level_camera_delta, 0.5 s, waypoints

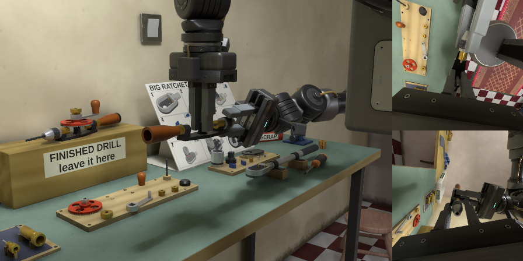R 55 141 750, -65 -4 -76, 34 -91 -24, 31. L 10 133 698, 0 100 -1, 76 -1 -65, 13. Camera 1033, 0 20 98, 100 0 0

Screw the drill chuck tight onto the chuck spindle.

R501500500592506607500 L501499500500500500493
